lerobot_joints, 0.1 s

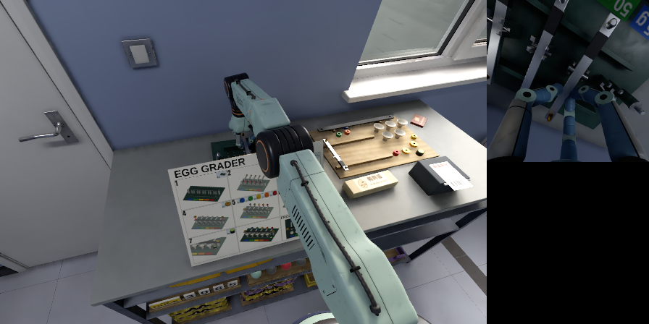R joints -3 72 25 -5 80 -82, 698 12 60, -4 -8 -100, 7 99 -8, 9, tips 0 -17 147, 7 7 144, -6 7 143. Torso joints 313. Base. Head -15 48. Camera 45 190 704, 65 -17 -74, -26 -97 0
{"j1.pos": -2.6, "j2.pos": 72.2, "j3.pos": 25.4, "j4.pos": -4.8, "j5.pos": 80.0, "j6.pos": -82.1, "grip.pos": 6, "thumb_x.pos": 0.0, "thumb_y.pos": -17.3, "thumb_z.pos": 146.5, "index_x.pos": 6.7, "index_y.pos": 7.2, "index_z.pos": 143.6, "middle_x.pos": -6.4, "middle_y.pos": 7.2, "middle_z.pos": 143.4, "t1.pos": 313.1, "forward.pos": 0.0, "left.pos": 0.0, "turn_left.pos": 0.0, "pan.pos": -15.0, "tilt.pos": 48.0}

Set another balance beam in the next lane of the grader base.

{"j1.pos": -2.6, "j2.pos": 72.6, "j3.pos": 25.6, "j4.pos": -4.8, "j5.pos": 79.5, "j6.pos": -82.1, "grip.pos": 0, "thumb_x.pos": 0.0, "thumb_y.pos": -2.5, "thumb_z.pos": 138.8, "index_x.pos": -0.5, "index_y.pos": -1.5, "index_z.pos": 138.0, "middle_x.pos": -0.4, "middle_y.pos": -1.8, "middle_z.pos": 138.4, "t1.pos": 313.1, "forward.pos": 0.0, "left.pos": -0.1, "turn_left.pos": 0.0, "pan.pos": -15.0, "tilt.pos": 48.0}
